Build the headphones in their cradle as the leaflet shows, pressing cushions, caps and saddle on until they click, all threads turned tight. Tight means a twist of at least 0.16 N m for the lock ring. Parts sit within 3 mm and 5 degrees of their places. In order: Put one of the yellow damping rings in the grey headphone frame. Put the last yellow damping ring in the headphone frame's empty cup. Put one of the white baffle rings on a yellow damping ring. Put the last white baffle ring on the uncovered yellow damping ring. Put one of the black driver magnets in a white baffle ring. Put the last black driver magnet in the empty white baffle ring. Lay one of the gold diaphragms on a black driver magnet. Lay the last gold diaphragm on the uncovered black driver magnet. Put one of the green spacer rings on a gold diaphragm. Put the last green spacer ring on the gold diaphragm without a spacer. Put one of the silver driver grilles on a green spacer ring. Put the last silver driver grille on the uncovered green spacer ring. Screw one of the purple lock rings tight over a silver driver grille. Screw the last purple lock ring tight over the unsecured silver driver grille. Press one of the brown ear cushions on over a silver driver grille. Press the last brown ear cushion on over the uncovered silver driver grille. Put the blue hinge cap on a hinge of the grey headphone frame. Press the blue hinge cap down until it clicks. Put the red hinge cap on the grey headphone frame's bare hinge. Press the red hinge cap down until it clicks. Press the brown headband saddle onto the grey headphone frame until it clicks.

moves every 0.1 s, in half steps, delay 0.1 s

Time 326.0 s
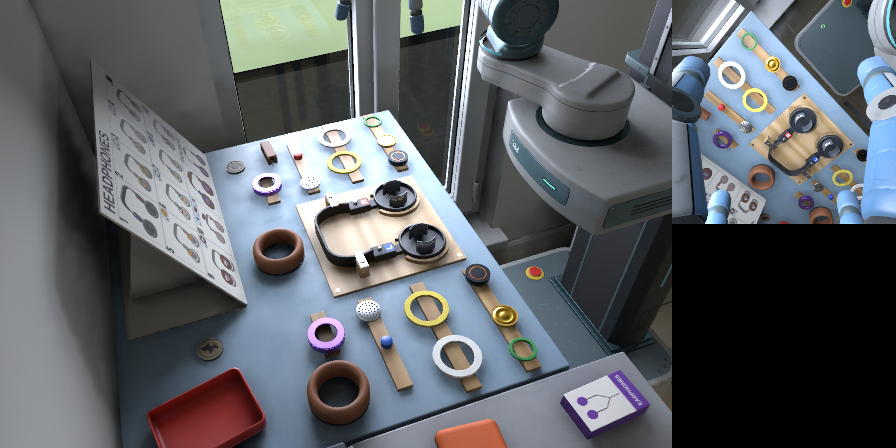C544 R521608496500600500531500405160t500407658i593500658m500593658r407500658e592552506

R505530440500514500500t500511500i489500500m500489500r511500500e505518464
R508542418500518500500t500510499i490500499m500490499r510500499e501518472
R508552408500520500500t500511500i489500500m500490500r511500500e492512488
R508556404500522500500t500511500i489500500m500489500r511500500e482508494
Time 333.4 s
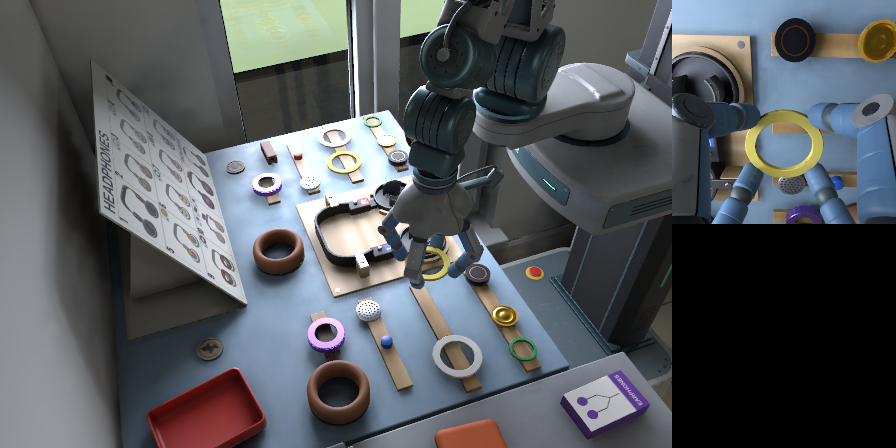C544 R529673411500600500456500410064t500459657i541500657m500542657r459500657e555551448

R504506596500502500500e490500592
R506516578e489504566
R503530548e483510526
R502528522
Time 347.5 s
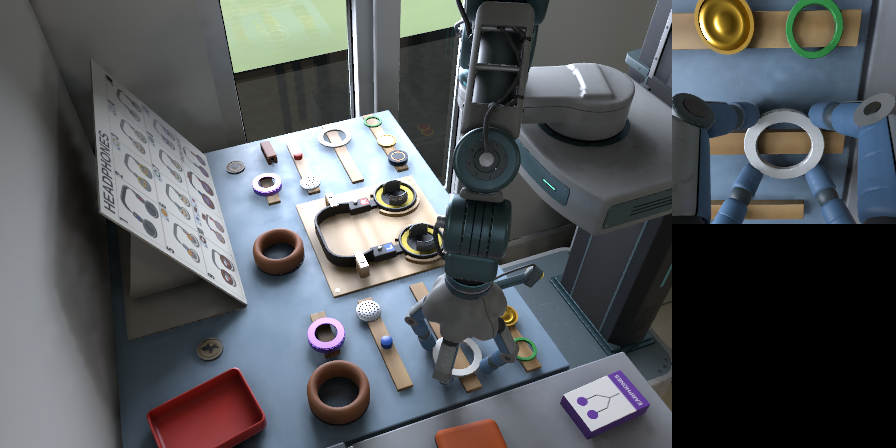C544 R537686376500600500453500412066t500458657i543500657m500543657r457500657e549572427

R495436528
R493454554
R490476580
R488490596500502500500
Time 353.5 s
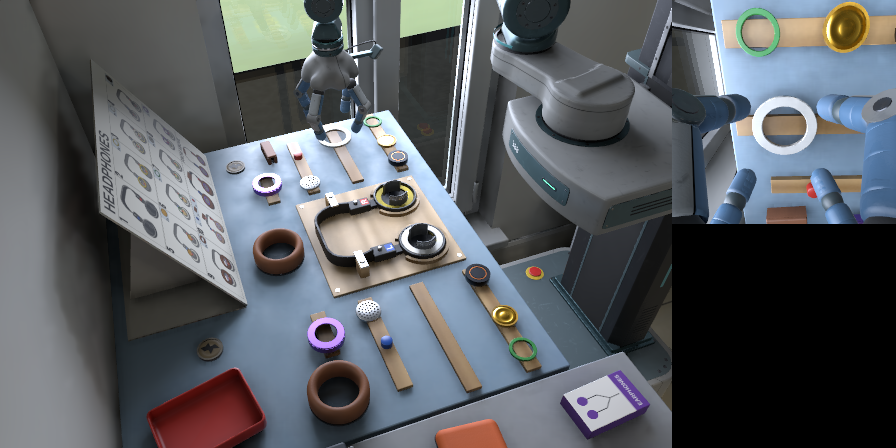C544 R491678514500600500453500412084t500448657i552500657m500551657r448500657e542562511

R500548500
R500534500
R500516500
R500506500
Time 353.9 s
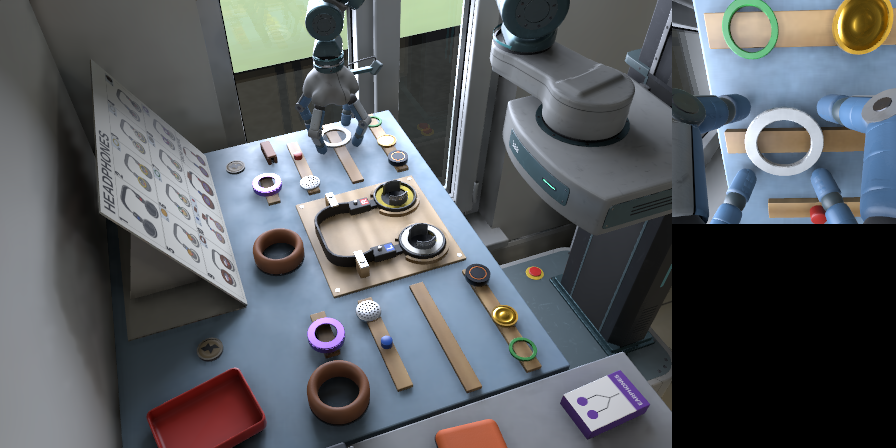C544 R491687513500600500453500412084t500448657i552500657m500551657r448500657e537566511

R500500500
Rt500506500i494500500m500494500r506500500
Rt500512500i488500500m500488500r512500500
Rt500512500r512500500
Rt500502500i496500500m500496500r504500500
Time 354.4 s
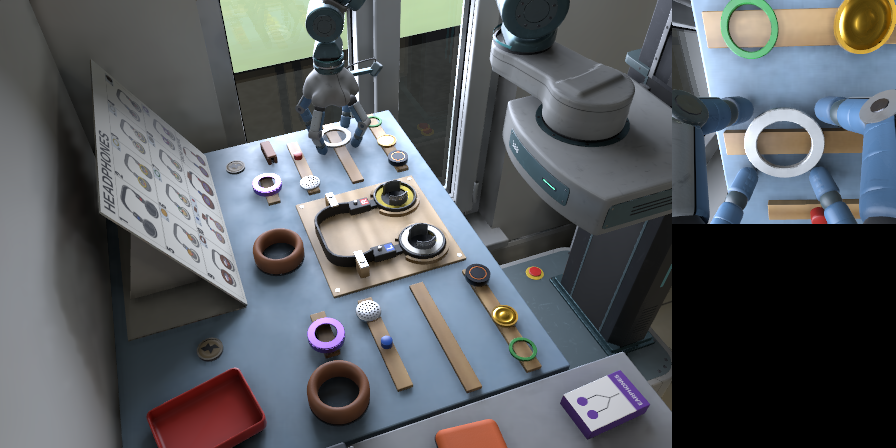C544 R491687513500600500453500412074t500453657i547500657m500547657r452500657e537567511

Rt500503499i492500498m500492498r507500498
Rt500506498i488500497m500487497r511500497
Rt500507498m500488497
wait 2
R500476500
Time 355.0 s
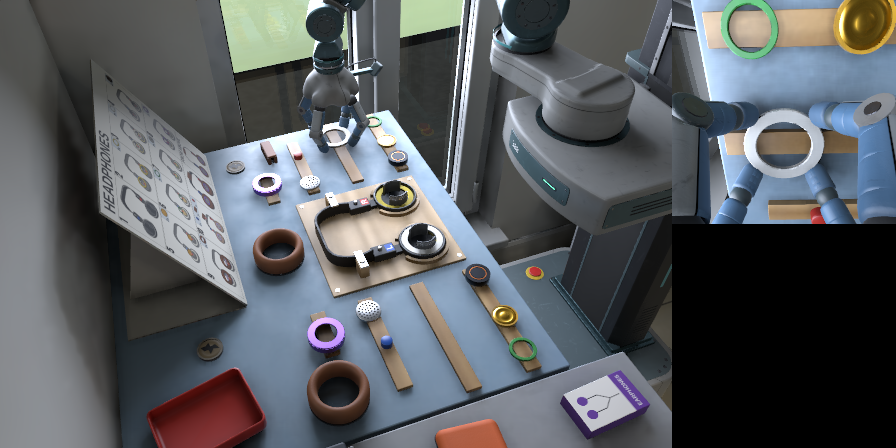C544 R491687514500600500453500412066t500457657i543500657m500543657r457500657e537567511

R500452498
R506438488
R515438474
R527454451
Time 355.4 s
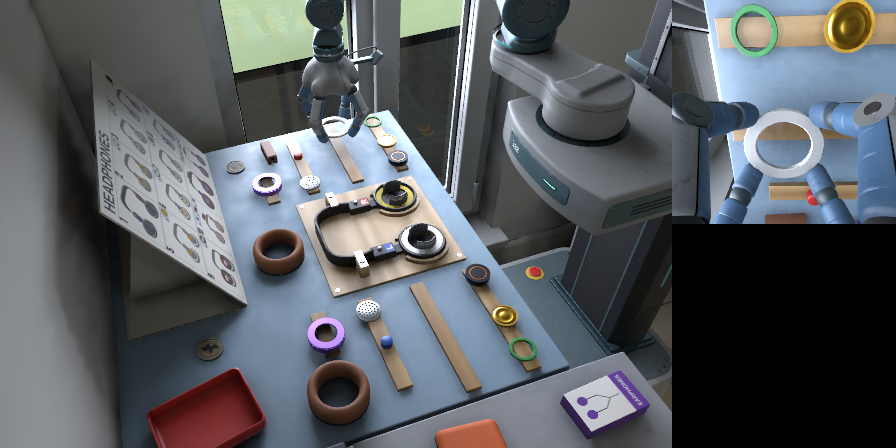C544 R492679513500600500453500412066t500457657i543500657m500543657r457500657e542562510

R540476431
R546492417
R548498411
R552500409
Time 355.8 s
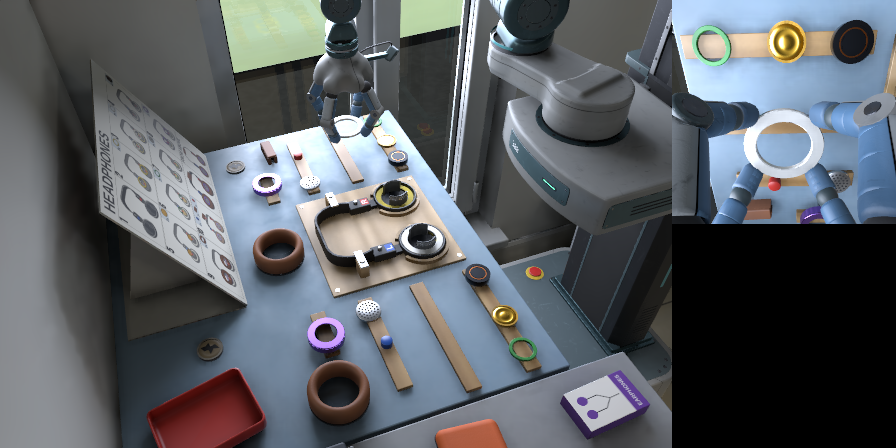C544 R499673499499600501453500412066t500457657i543500657m500543657r457500657e550557505

R552500409e525492471
R552500409
R552500411498502498500
R546504413
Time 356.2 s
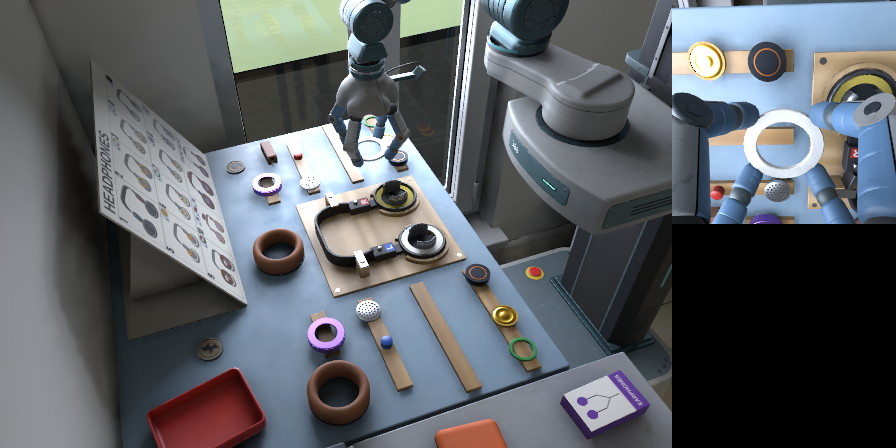C544 R510673480500600501453501412066t500457657i543500657m500543657r457500657e555554498

R542510421
R533522445500500500500
R519530468
R508522486
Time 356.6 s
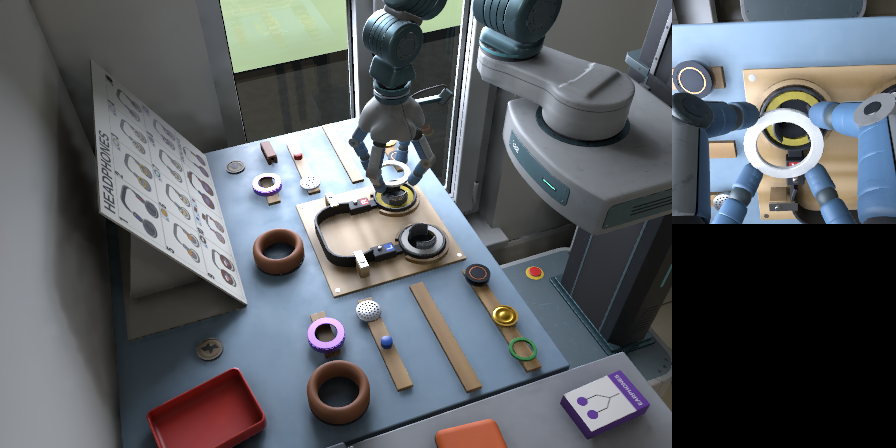C544 R519675464500600501452500412066t500457657i543500657m500543657r457500657e555554490

hold
R500500500
hold
hold
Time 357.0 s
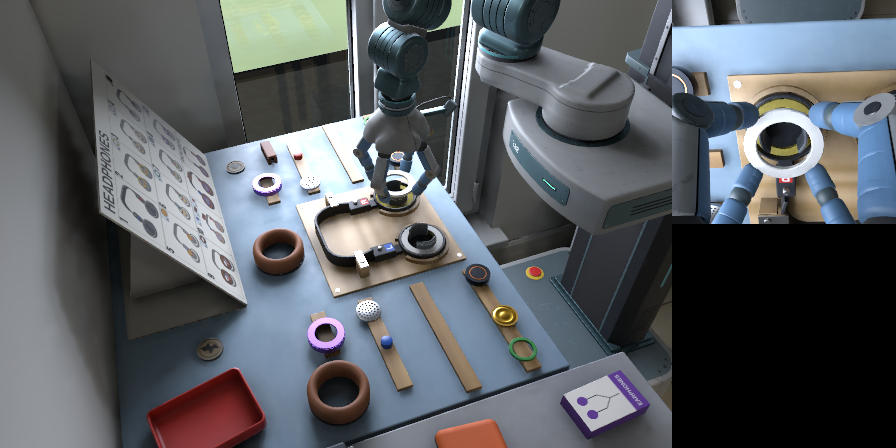C544 R520678463500600500452500412066t500457657i543500657m500543657r457500657e553555488

R500500500
R500502500
R500510500
R500518500
R500522500
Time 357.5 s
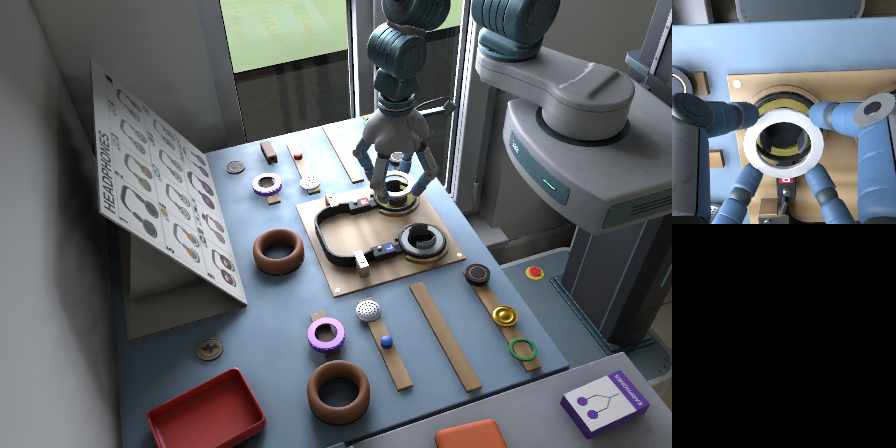C544 R520679463500600500452500412066t500457657i543500657m500543657r457500657e553555488

R500522500t500504499i492499498m500492498r507499498
Rt500501500i497500500m500497500r502500500
R500504500t500499500i501500500m500501500r499500500
Rt500497500i503500500m500503500r497500500
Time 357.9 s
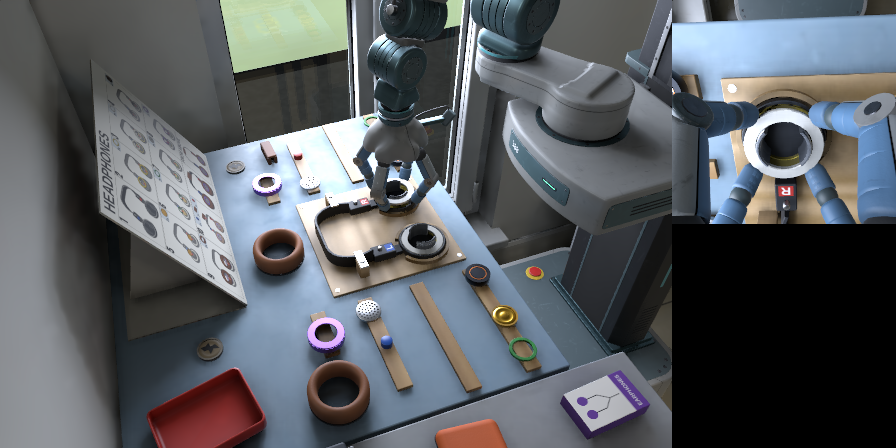C544 R520683463500600500452500412067t500457657i543500657m500543657r457500657e550556485

Rt500496500i504500500m500504500r496500500
hold
Ri503500500m500503500r497500500
Rt500499500
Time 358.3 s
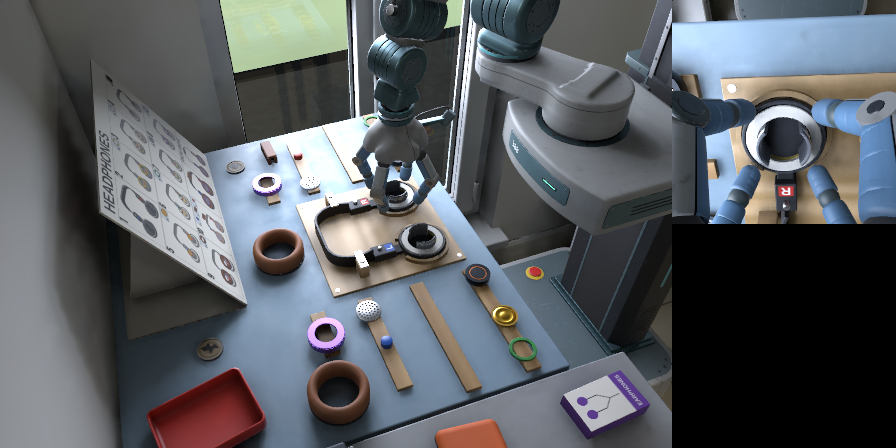C544 R520683463500600500452500412076t500453657i547500657m500547657r453500657e550556485

hold
Rt500499500m500501500r499500500
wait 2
R500480500
R500462500
R500460500t500499501
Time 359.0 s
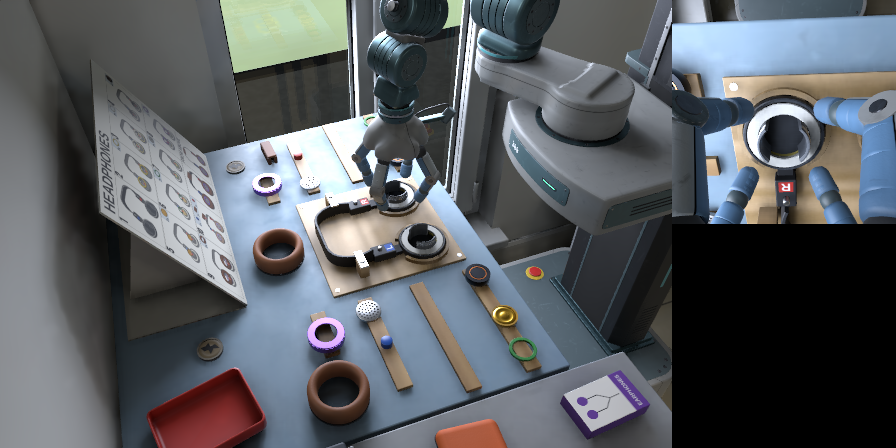C544 R520680463500600500452500412078t500452657i549500657m500548657r452500657e551556486

R500468500
R500482500
R500494500
R500500500
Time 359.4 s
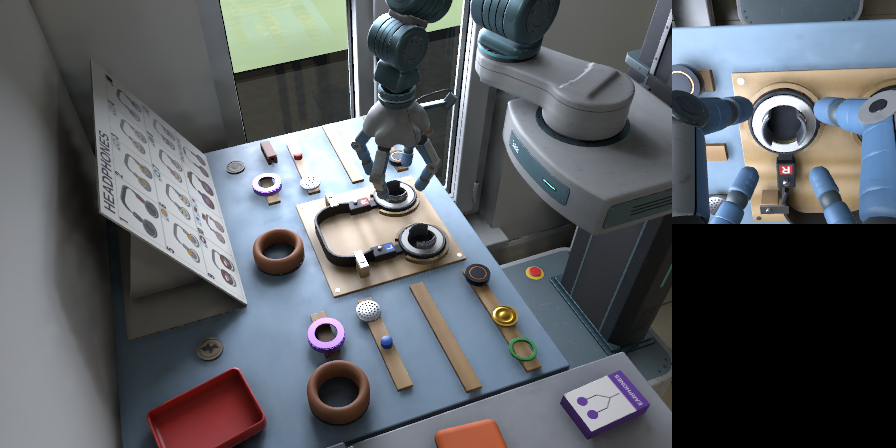C544 R520675463500600500452500412079t500451658i549500657m500549657r452500657e556553490

hold
hold
Rt500498501i505500501m500503501r495500501
Rt500487503i520500502m500513503r480500503
Rt500476503i551500496m500529503r453500498
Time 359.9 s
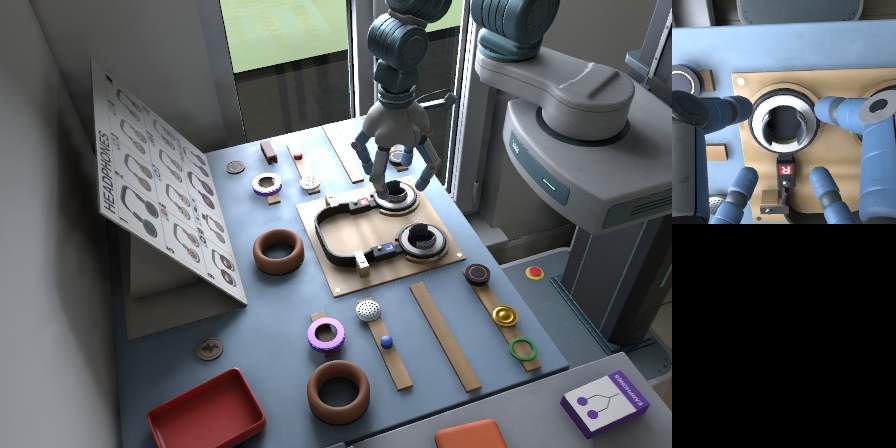C544 R520675463500600500452500412082t500449658i551500658m500550658r449500658e556553490

Rt500467500i556500490m500535501r440500487
Rt500470497i554500480m500533497r451500484
Rt500480496i529500485r466500481
Ri515500490r482500488
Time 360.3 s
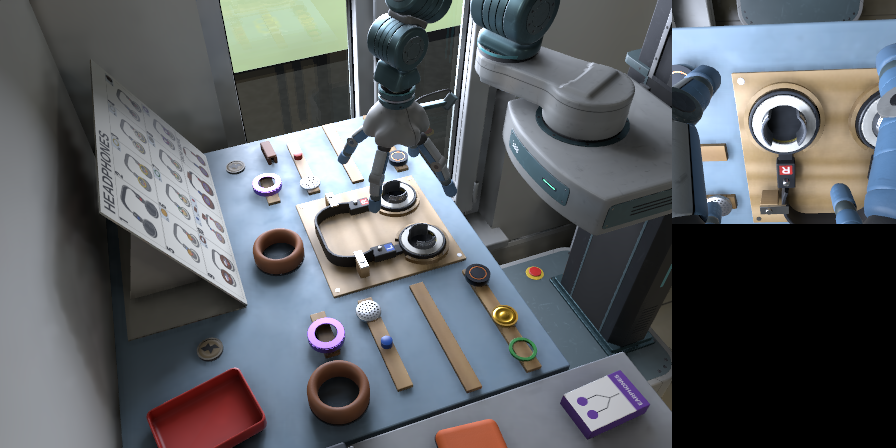C544 R520675463500600500452500412156t500412659i612500648m500587659r390500648e556553490

Ri508500493r490500492
hold
R508500488500508500500t500512500m500488500
R521498466500524500500
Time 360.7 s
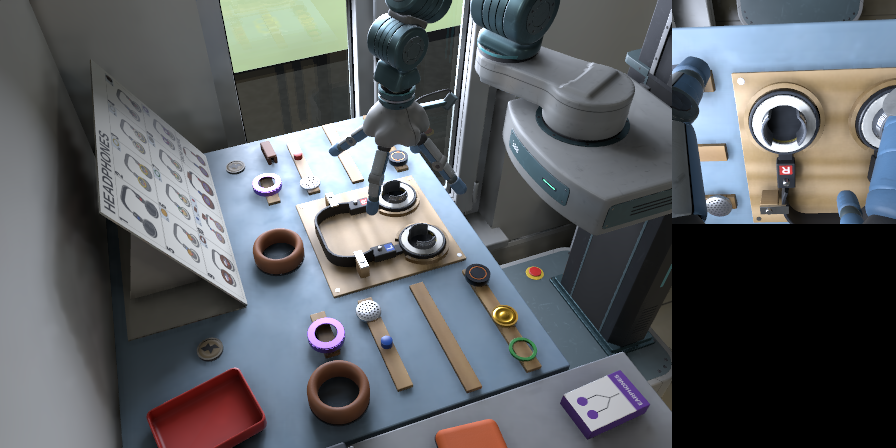C544 R520675463500600500451500413160t500407657i623500639m500593658r376500638e556553490

R535496439500544500500t500512500m500489500e508502480
R550496417500560500500t500511500m500490500e513504470
R560496407500568500500t500512500m500489500e511504460
R560496401500570500500t500512500m500489500
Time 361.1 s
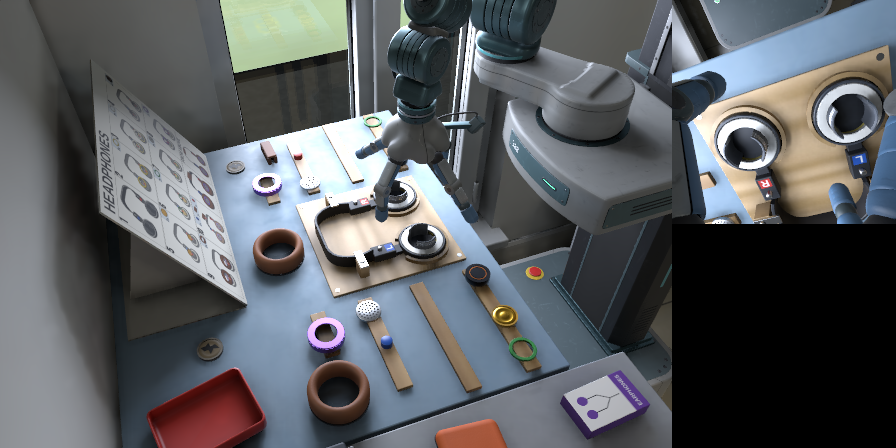C544 R528674449500600501424500435134t500425658i624500638m500578658r376500638e557554485

R560496401498570500500t500511500m500490500
R560496403498570500500t500512500m500490500
R560498405498570500500t500512500m500490500
R558502405498568498500t500512500m500490500
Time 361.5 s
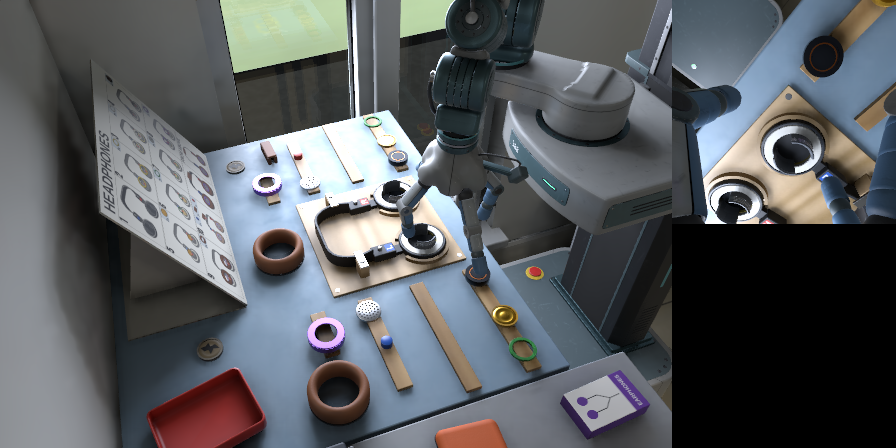C544 R541673428499600501402500480107t500440658i624500638m500565658r376500638e559554474

R548512423498554498500t500512500m500489500
R531526449498532500500t500512500m500489500
R517528474498512500500t500512500m500488500
R506516490t500512500m500488500
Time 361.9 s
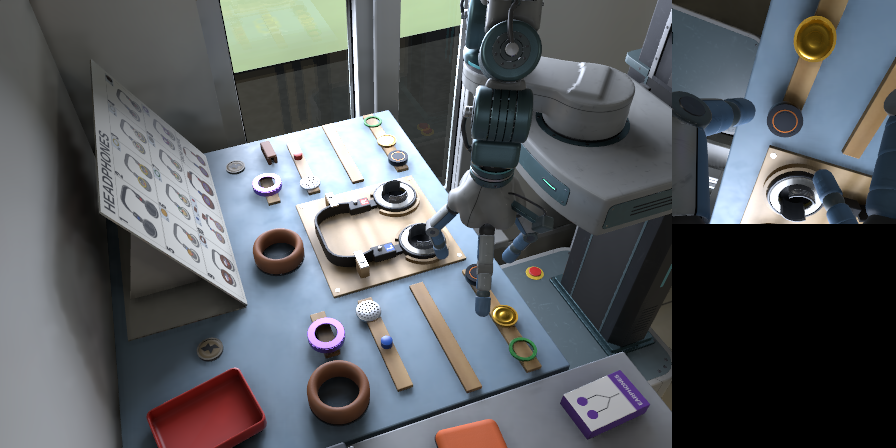C544 R550677414500600500401500513079t500455658i624500638m500553658r376500638e559557462

Rt500506500m500487500
R500500502500500500500t500501499m500495499
Rt500505499i499500501m500493498r501500501
Rt500502500i500500499m500494500r501500500
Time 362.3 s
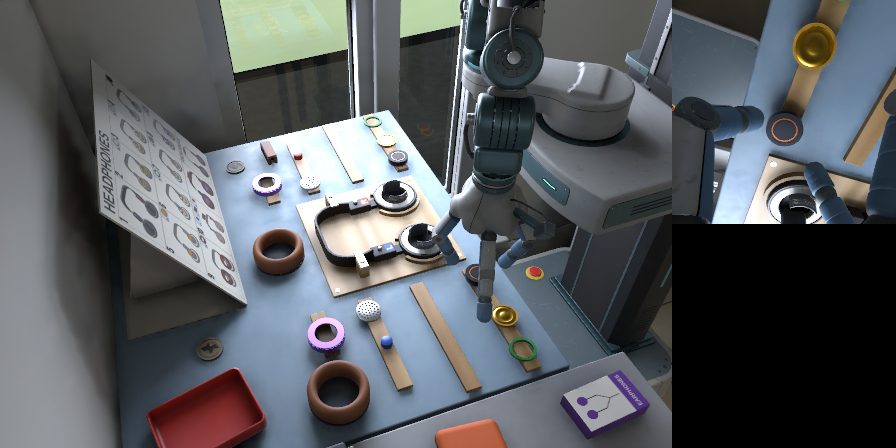C544 R550678413500600500401500514060t500462657i624500638m500541658r376500638e559558460

Rt500502500i499500500m500495499
R498502500t500504499i497500503m500491498r503500503
R498518500t500499500i501500499m500499500r499500499
R500534498
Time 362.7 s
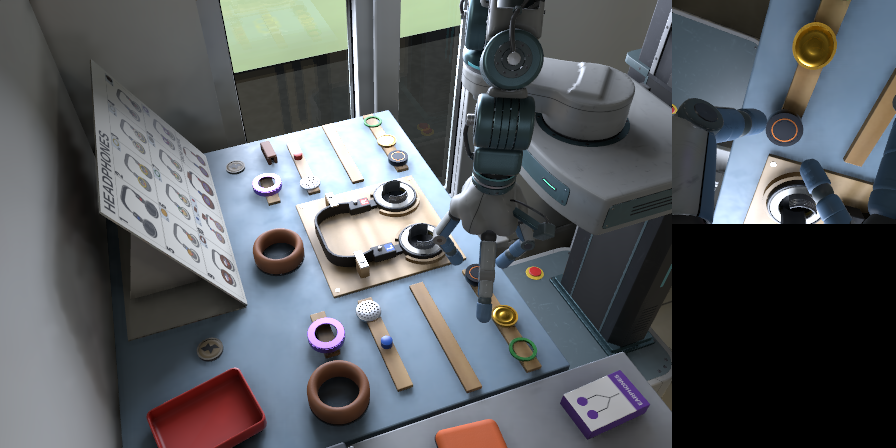C544 R550679413500600500401500514048t500467657i622500640m500534656r377500639e559558459

R500536498
R500526500
R500514502
hold
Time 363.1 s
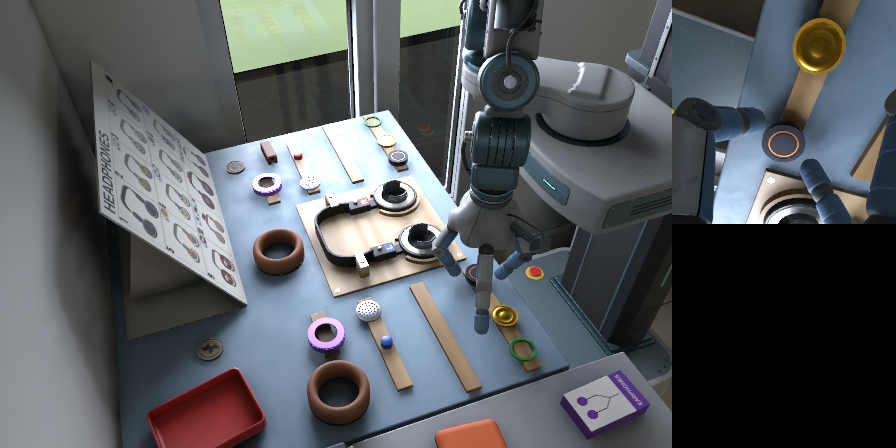C544 R550685413500600500401500514052t500465657i624500638m500535657r376500638e558561455

hold
Rt500505500m500495500
Rt500511500m500489500
Rt500511500m500489500
Rt500502499i499500501m500496499r501500501
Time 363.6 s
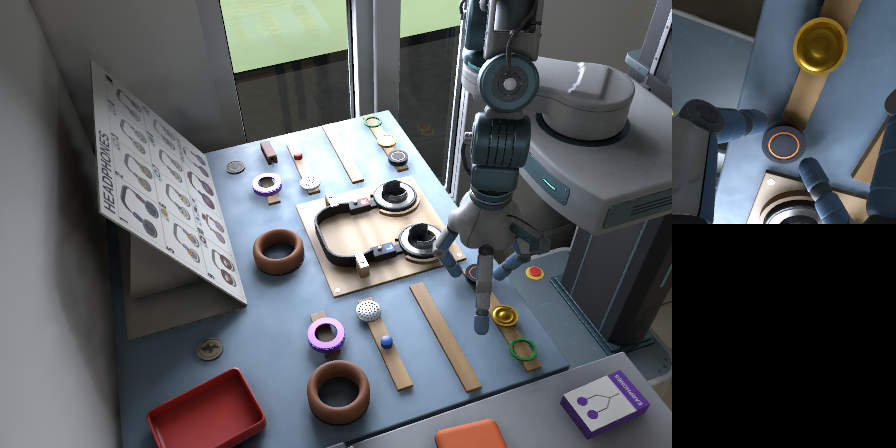C544 R550685413500600500401500514043t500469657i624500638m500531657r376500638e558562454

Rt500503498i496500503m500493497r504500503
Rt500504498i493500506m500491496r507500506
Rt500506498i493500506r507500506
Ri493500505r507500505
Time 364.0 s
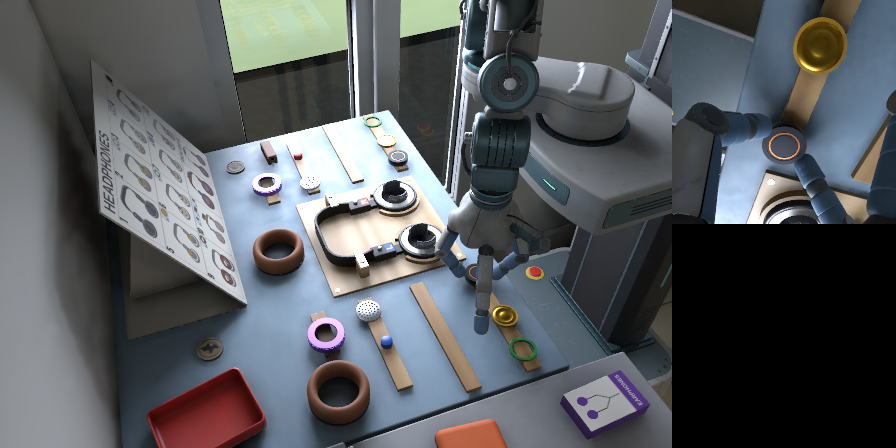C544 R550685413500600500401500514036t500472657i621500641m500527657r379500641e558562454

Ri493500505r507500505
Ri493500505r507500505
Ri493500505r507500505
Ri493500505r507500505
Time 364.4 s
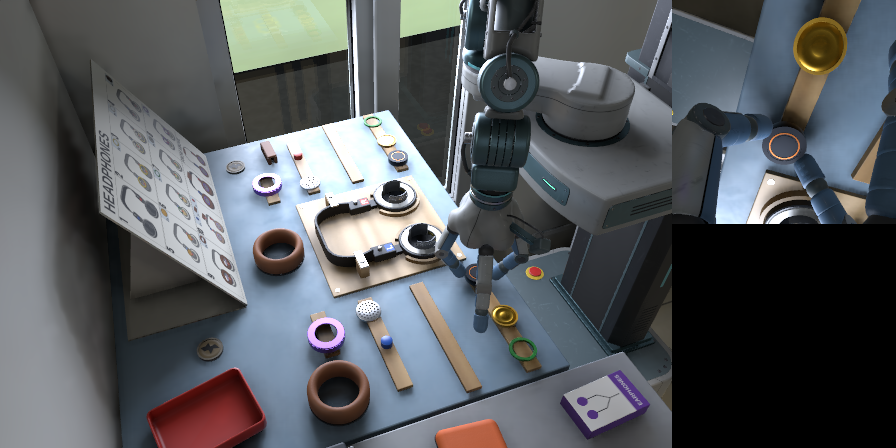C544 R550685413500600500401500514035t500473657i613500647m500527657r387500647e558562454

R500486500i493500504r507500504
R500464500i493500504r507500504
R494448506
R482444520i494500503r505500503
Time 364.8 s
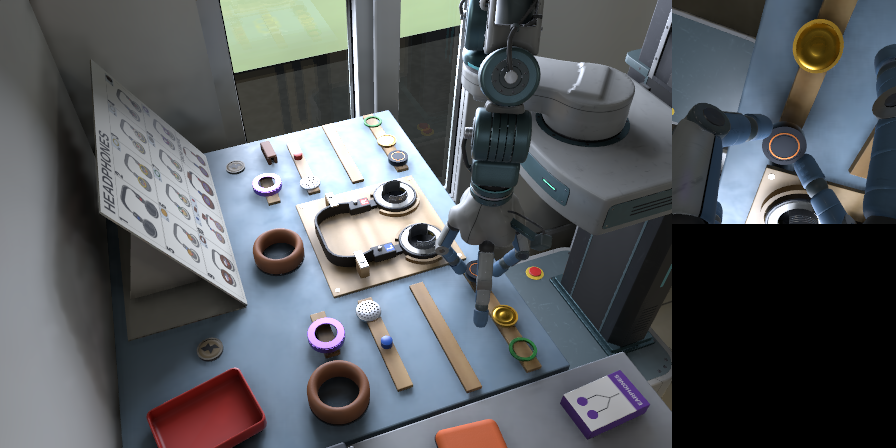C544 R550682413500600500401500514035t500473657i604500653m500527657r396500653e558560457

R461454537
R443474555500502500500
R433492565
R430502568
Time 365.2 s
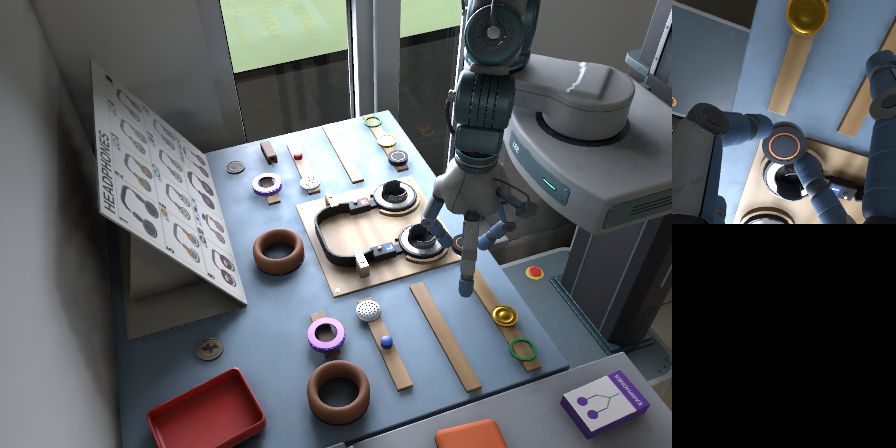C544 R543673420500600500401500514035t500473657i599500655m500527657r400500655e558555468

R441510559502502500500
R459520541
R478522522
hold
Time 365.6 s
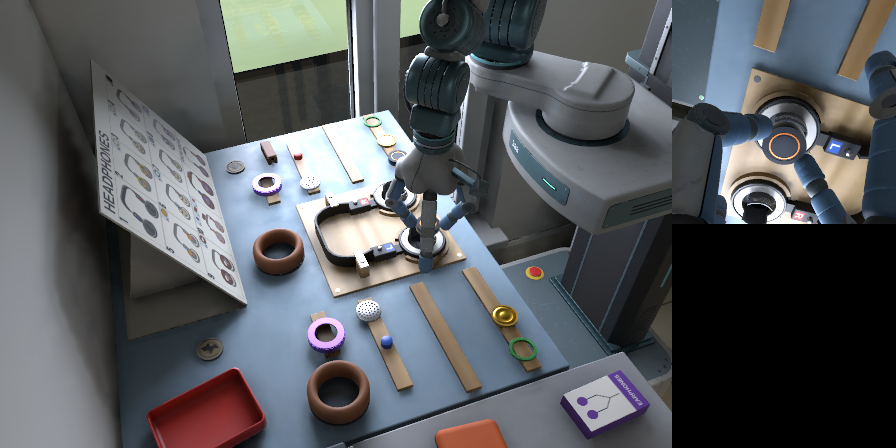C544 R531675432500600500401500515035t500473657i599500655m500527657r401500655e554556473

R498502502
hold
hold
R500508498
R500514498500494500500
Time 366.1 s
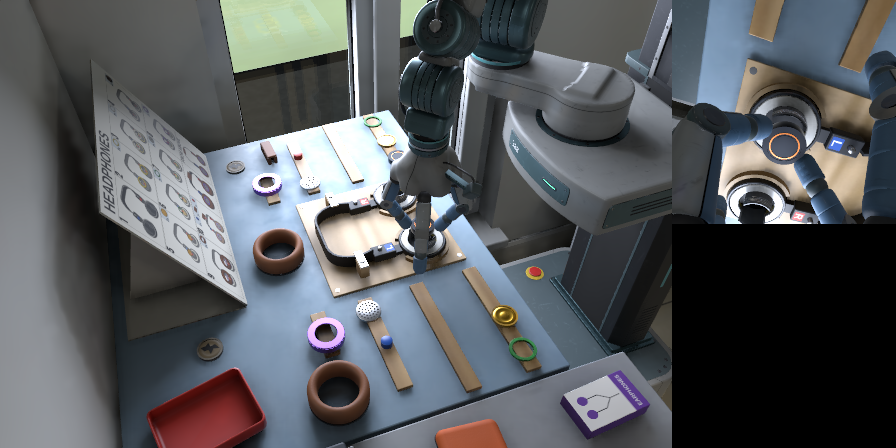C544 R530677434500600500401500515035t500473657i599500655m500527657r401500655e554556473

R498514500500466500500
R500508500500434500500
R500506500500418500500
R500506500500414500500e500506498
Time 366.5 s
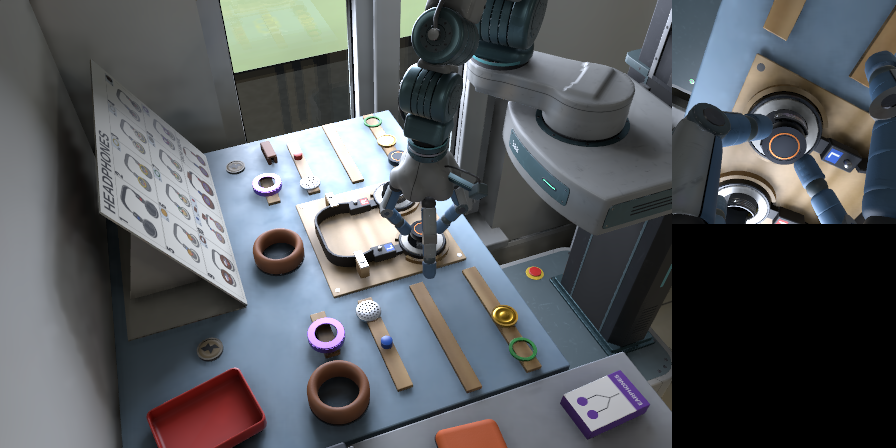C544 R529679433500600500400500491035t500473657i599500655m500527657r401500655e552557471

R500506500500414500500
R500506500500420498500
R500504500500450498500
R500502500500482500500
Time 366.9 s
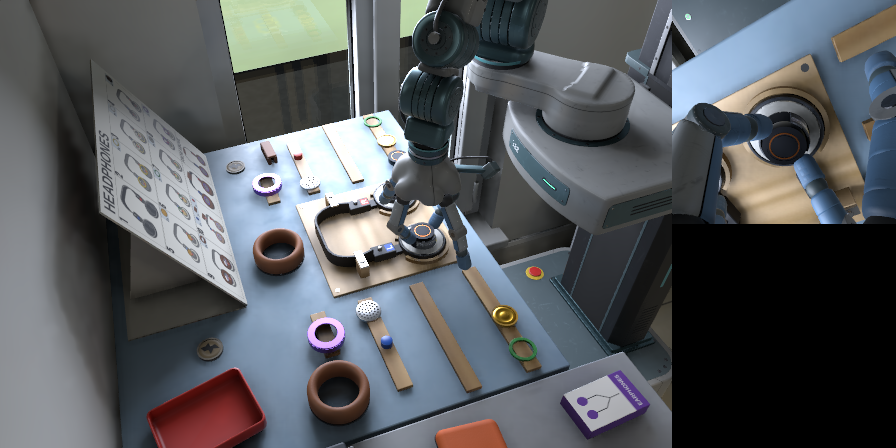C544 R529680433500600500424500435035t500473657i599500655m500527657r401500655e552558470

hold
hold
R498500500500500500500t500504499i499500500m500494498
Rt500501499m500498499
Rt500499500i501500500m500501500
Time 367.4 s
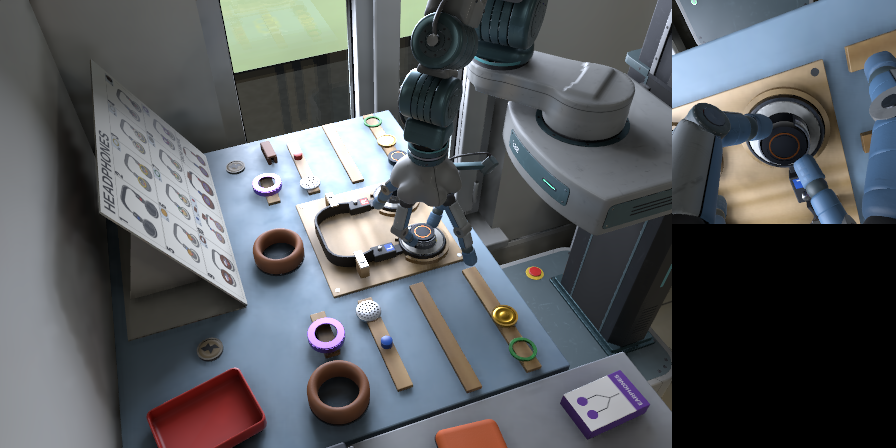C544 R529681433500600500430500429036t500472657i598500655m500527657r401500655e552558470

Rt500497500i501500500m500503500
Rm500503500
hold
Rt500499500
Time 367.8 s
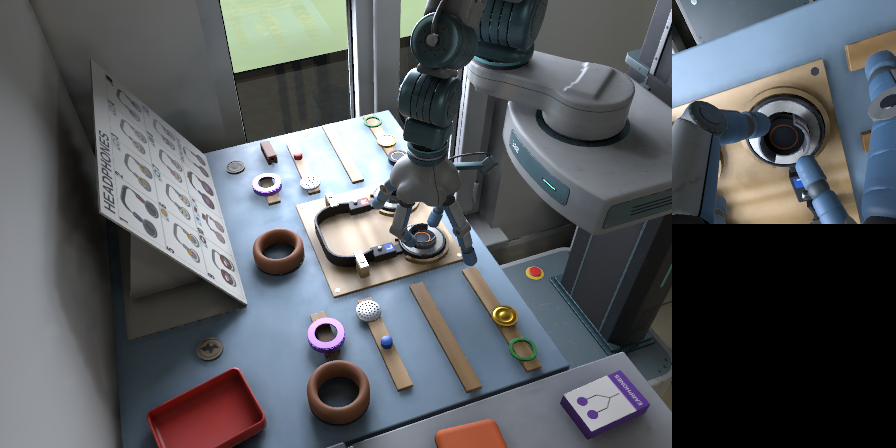C544 R529681433500600500429500429041t500470657i599500655m500530657r401500655e552558470

hold
hold
R500476502
R500456510t500496500i512500493m500504500r488500493
R497458534i515500491r482500488
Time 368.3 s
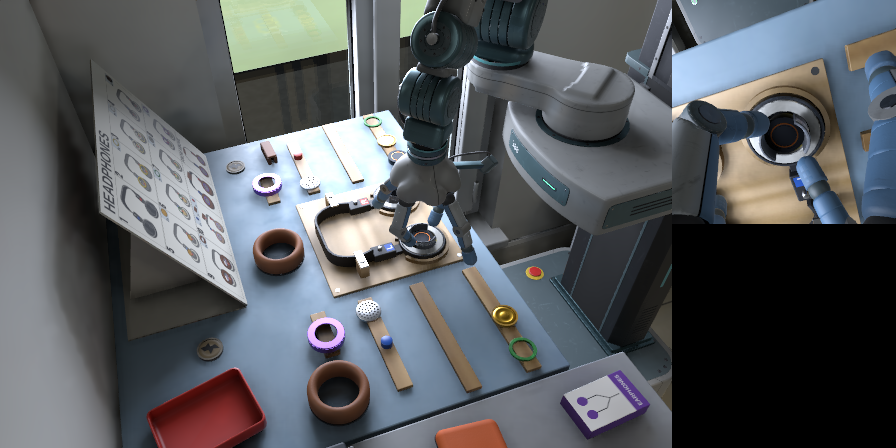C544 R529679433500600500430500429043t500469657i599500655m500531657r401500655e552557471

R495476562i516500490m500504500r482500488
R490490588i514500490r488500491
R490496606500498500500i511500491r491500493
R489498614i508500493r494500495e528496569
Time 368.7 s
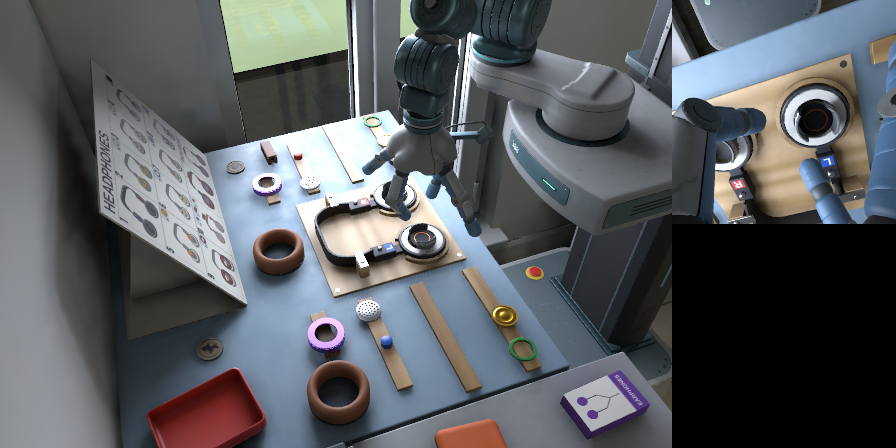C544 R528673445500600500430500429051t500465657i616500645m500535657r382500644e557553483

R489500614e531500567
R488500612r498500498
R488500612
R488504610r499500499
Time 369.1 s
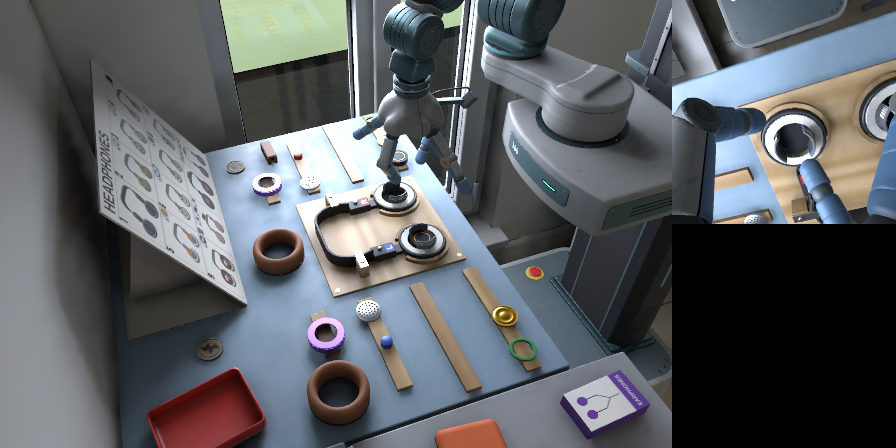C544 R526673469500600500430500428051t500465657i623500639m500535657r377500639e563553497

R490508602e515506540
R494522576502500500500
R497532546
R496524518
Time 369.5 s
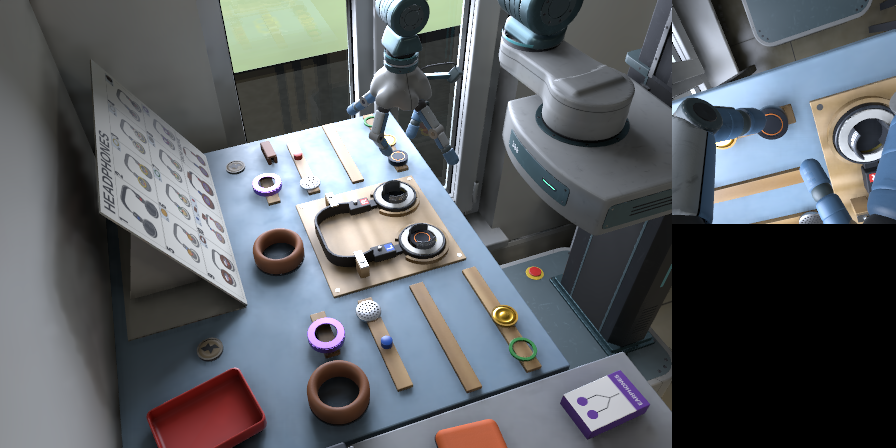C544 R524675490500600500431500428051t500465657i624500638m500535657r376500638e566553505

hold
R502500502500500500500
hold
hold
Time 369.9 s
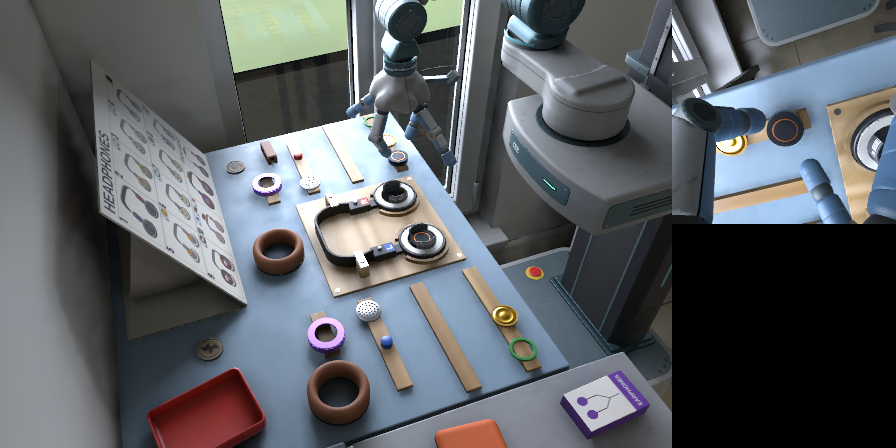C544 R523678492500600500431500428051t500465657i624500638m500535657r376500638e563554505

R500518498
R500536498e476520493
R500538498e478520494
R502526500
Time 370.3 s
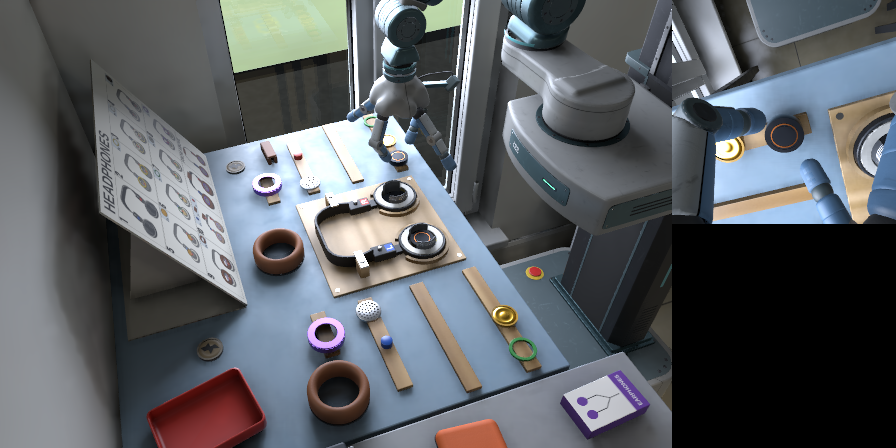C544 R523682492500600500431500428051t500465657i624500638m500535657r376500638e561556504

hold
R500504500
hold
Rt500511500m500489500
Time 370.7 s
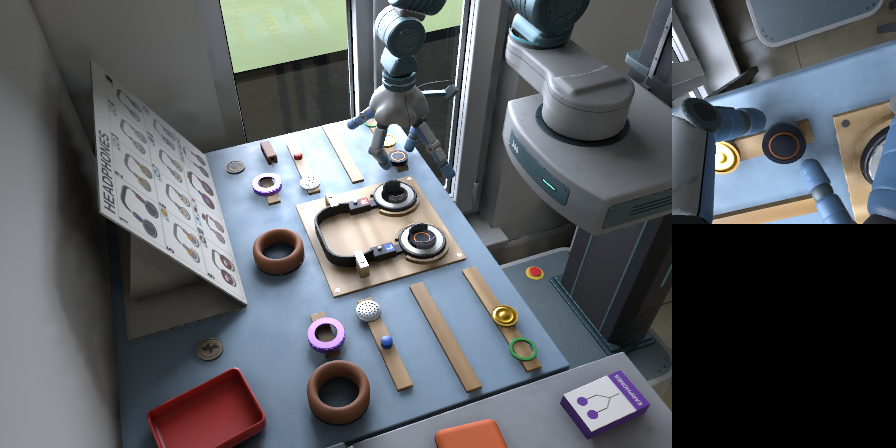C544 R523685492500600500431500428051t500465657i624500638m500535657r376500638e558558503

hold
Rt500507500m500492500
Rt500502499i499500501m500496498r501500501
Rt500504497i494500505m500491496r504500504
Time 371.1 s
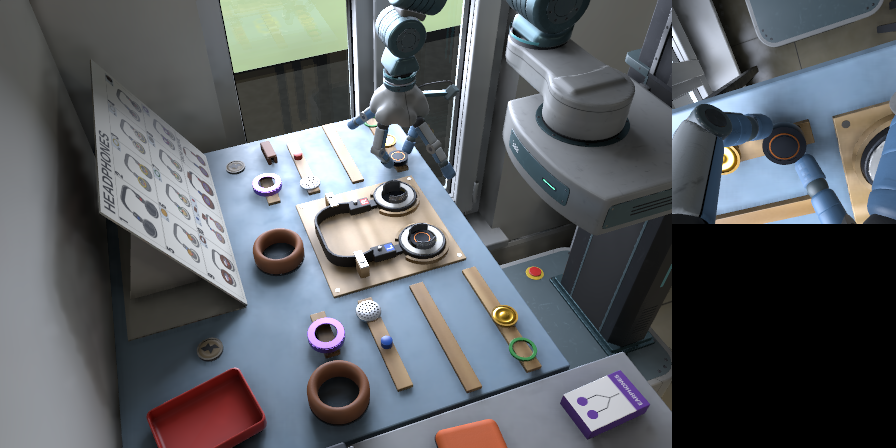C544 R523685492500600500431500428037t500473658i624500638m500528658r376500638e558558503

Ri493500506r507500506
Rt500506498i493500505m500491497r507500506
Ri493500505r507500506
Ri493500505r507500505
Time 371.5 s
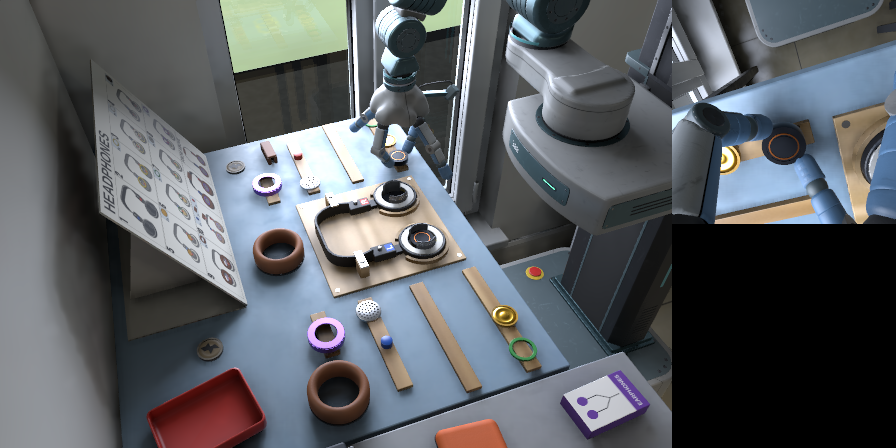C544 R523685492500600500431500428035t500473657i617500644m500527657r383500644e558558503

Ri493500505r507500505
Ri493500505r506500504
R500496500i493500504r507500504
R500476498i493500504r506500504
